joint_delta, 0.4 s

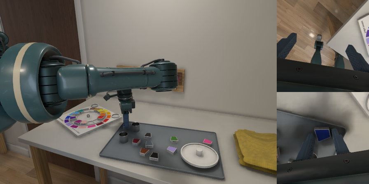R joints 81 70 -98 100 -96 75 -68, 431 -382 29, 0 0 -100, 99 15 0, 39. L joints 103 35 -93 89 -79 95 -126, 499 161 222, 0 0 -100, 0 -100 0, 110. Torso joints 396. Base. Camera -356 -425 450, 95 -2 -32, -3 -100 -2

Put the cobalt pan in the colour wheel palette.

R494498498497497493500500 B500500500
